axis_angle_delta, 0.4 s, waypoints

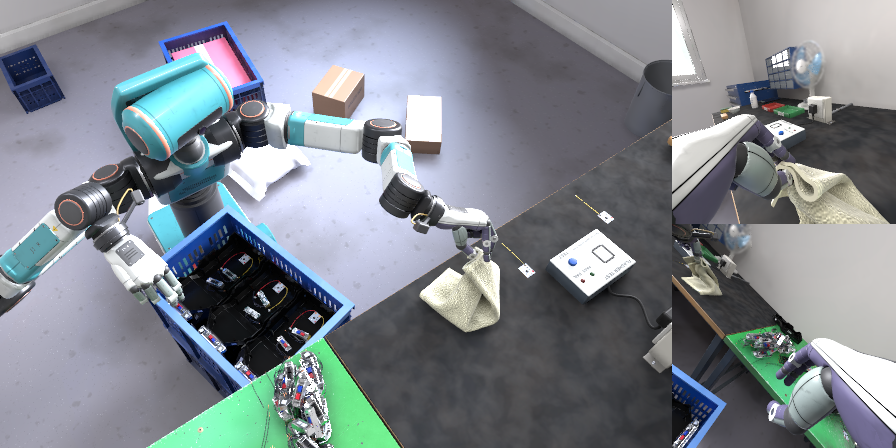R 580 -200 918, 25 6 -97, 93 25 26, 30, tips 15 25 122, 23 70 123, 7 70 123, -9 31 79, -18 32 71. L 828 382 846, 62 6 -78, -30 -90 -30, 0, tips 11 -38 122, 23 -51 120, 7 -56 123, -8 -29 64, -17 -31 57. Camera 1191 -187 1819, -51 30 -81, 55 83 -4

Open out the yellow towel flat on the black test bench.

right position: 0.0 0.0 0.0; gripper: 3.0; thumb: 0.0 -0.1 -0.1; index: 0.0 -0.1 0.0; middle: 0.0 0.0 0.0; ring: 0.0 0.0 -0.1; little: 0.1 0.1 0.0
left position: 0.9 2.8 -4.0; rotation: 0.32 0.89 0.33 3.9; gripper: 0.0; thumb: 0.7 -2.3 -1.0; index: -0.2 0.9 -0.3; middle: -0.1 1.1 -0.6; ring: 0.0 0.0 -0.1; little: 0.0 0.0 0.1
